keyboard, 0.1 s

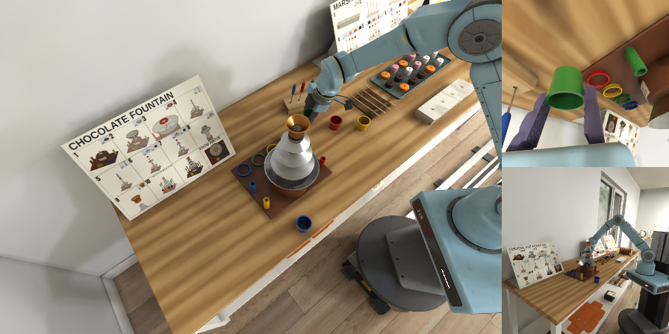R 160 673 573, -25 97 -4, 14 0 -99, 44. Camera 1555, -6 87 50, 100 7 0

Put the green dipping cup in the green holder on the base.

> a13 f1 s9 q7 x9
